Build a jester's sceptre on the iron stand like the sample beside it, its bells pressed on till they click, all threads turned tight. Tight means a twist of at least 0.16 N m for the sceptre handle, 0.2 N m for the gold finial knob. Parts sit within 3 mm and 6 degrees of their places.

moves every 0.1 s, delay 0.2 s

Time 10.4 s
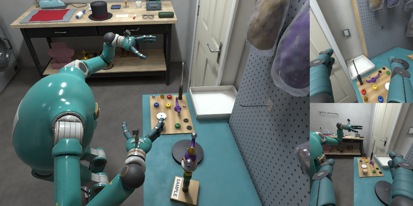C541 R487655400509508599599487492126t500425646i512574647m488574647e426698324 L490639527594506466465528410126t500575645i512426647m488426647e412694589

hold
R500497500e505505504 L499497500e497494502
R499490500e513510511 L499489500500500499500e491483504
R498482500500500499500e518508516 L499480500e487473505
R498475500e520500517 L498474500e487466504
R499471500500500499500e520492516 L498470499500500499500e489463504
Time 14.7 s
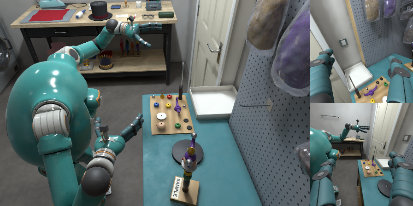C541 R469633381512508599599487489126t500425646i512574647m488574647e429695327 L499616512592506462462528412126t500575645i512426647m488426647e407661579

B510464486
B510463486
B510463486
B510462485
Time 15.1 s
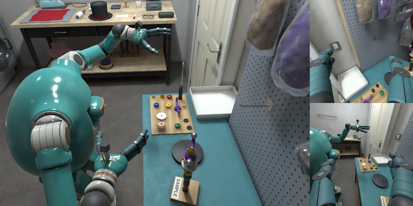C541 R474633364516508598598487485126t500425646i512574647m488574647e431695312 L509616494591506459459528413126t500575645i512426647m488426647e419661565

B510463485
B510464486
B510465486
B509467487
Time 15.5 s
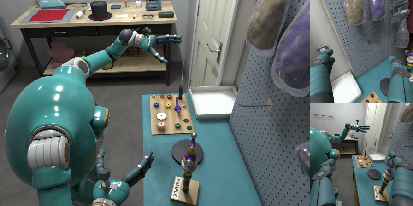C541 R478633345521508598597487480126t500425646i512574647m488574647e433695295 L518616473589506455455528415126t500575645i512426647m488426647e432661548

B508469488
B508472489
B507475490
B506479492
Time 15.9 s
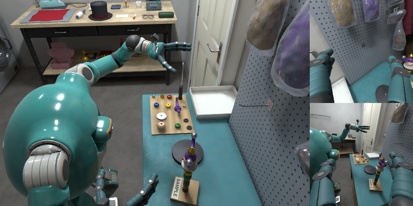C541 R481633328524508597596487477126t500425646i512574647m488574647e434695280 L526616455587506451452528417126t500575645i512426647m488426647e443661533

B505483494
B504487495
B502492496
B501496498
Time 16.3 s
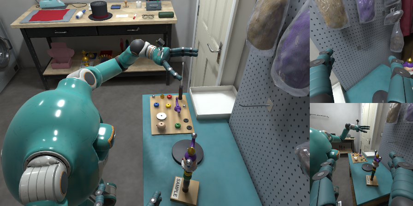C541 R482633318527508596596487475126t500425646i512574647m488574647e434695270 L531616444586507449450528418126t500575645i512426647m488426647e450661523

hold
hold
hold
hold
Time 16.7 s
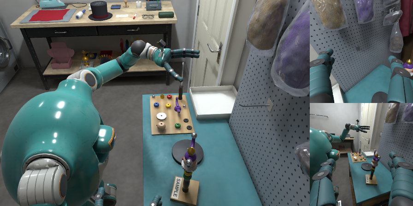C541 R482633316527508596596487474126t500425646i512574647m488574647e434695268 L531616442586506449449528418126t500575645i512426647m488426647e452661520

L500501501498501501500t500498500i500502500m500502500
L499503504496501503500t500490500i500510500m500510500
L498508512489504509500t500488500i500512500m500512500
L498514520481507515500t500489500i500511500m500511500
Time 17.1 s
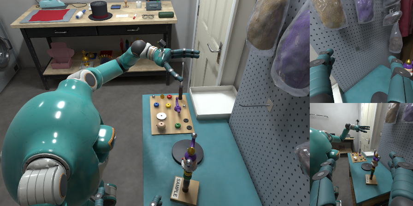C541 R482633316527508596596487474126t500425646i512574647m488574647e434695268 L531617442585506448448526418126t500574646i512427647m488427647e452662520

L497522530473510523500t500492500i500511500m500511500e478528499
L496527537467513530500t500494500i500511500m500511500e480532495
L495530542465515535500t500494500i500511500m500511500e485529492
L494530543467515538500t500494500i500511500m500511500e491519493
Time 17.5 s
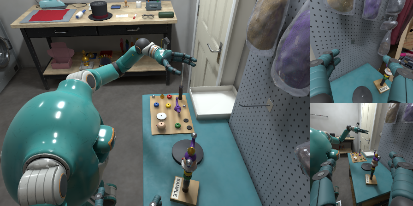C541 R482633316527508596596487474126t500425646i512574647m488574647e434695268 L530624452576511436438484424101t500560646i512442647m488442647e445669521

L493531542471514540500t500493500i500511500m500511500e494506499
L493533541476511541500t500493500i500511500m500511500
L492532540483505540500t500492500i500511500m500511500
L491532539488500540500t500491500i500512500m500512500
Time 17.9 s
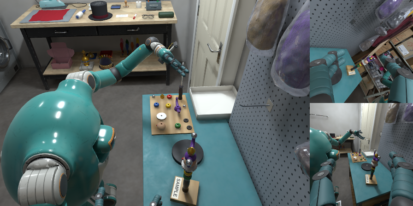C541 R482633316527508596596487474126t500425646i512574647m488574647e434695268 L527638470552514416454421459081t500553646i512455647m488455647e439678519

L491533538492496541500t500491500i500505500m500505500
L491533537494493541500t500491500i500505500m500505500
L490534537496489541500t500491500i500504500m500504500
L490535537498486541500t500500499i500502499m500502499
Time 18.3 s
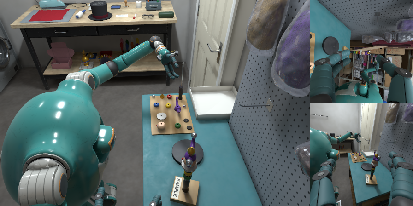C541 R482633316527508596596487474126t500425646i512574647m488574647e434695268 L523653487541527413510404475060t500543646i512466647m488466647e434671523

L489534536500482540500t500489498i500511498m500511498
L489534535502477538500t500496500i500501500m500501500
L488535534503472537500t500495500
L488535533504467535500t500498501
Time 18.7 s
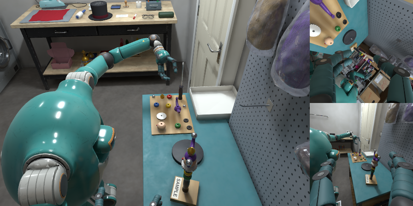C541 R482633316527508596596487474126t500425646i512574647m488574647e434695268 L519668504538549422568428487046t500535645i512472646m488472646e429659528

L488535533506462533500
L488535532506458532500t500499500
L489536531505455529500e489467499
L492536530505454525500e499469498
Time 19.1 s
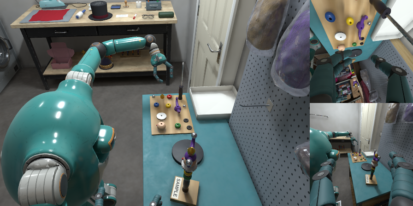C541 R482633316527508596596487474126t500425646i512574647m488574647e434695268 L514684519540575447591471528045t500532646i512470647m488470647e419645530

L499534528504457521500e509479498
L505531525503460518500e517503500
Re502501498 L513527519503466514500e521525501
Re501500500 L520524512502472510500e526532500
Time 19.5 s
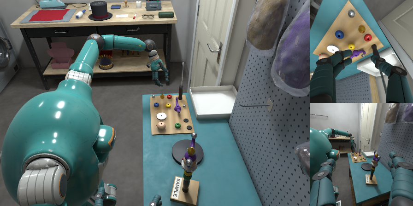C541 R482633316527508596596487474126t500425646i512574647m488574647e434695268 L512700532535591477561497579045t500532646i512470647m488470647e419633530

L524515505502481505500
L521512500501489503500
L516506498
L510502497
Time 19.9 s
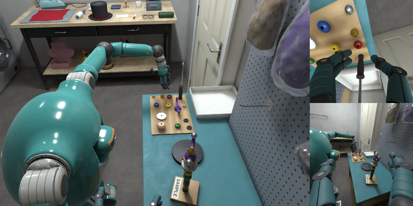C541 R482633316527508596596487474126t500425646i512574647m488574647e435695267 L520709537528596492529500596045t500532646i512470647m488470647e429644529

hold
hold
L500500500
hold
hold
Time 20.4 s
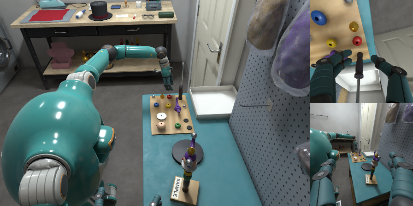C541 R482633316527508596596487474126t500425646i512574647m488574647e435695267 L524710536528596492527500596045t500532646i512470647m488470647e434648528

hold
Le501493500
Le502486500
Le503482500
Le504485500
Le503486500
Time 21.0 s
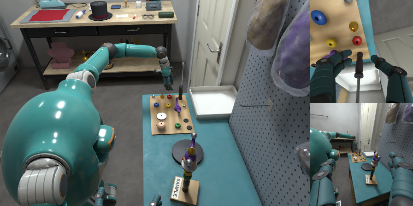C541 R482632316527508596596487474126t500425646i512574647m488574647e434695268 L524710536528596492527500596045t500532646i512470647m488470647e434645528

L500499500e503484499
Le504487499
Le504489499
L499502500
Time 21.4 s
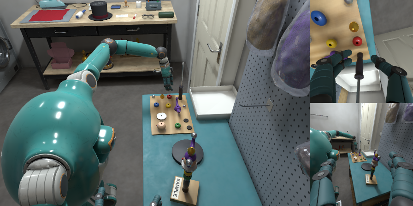C541 R482632316527508596596487474126t500425646i512574647m488574647e435695268 L524710536528596492527500596045t500532646i512470647m488470647e436639528

hold
hold
hold
L502502499
L505503498
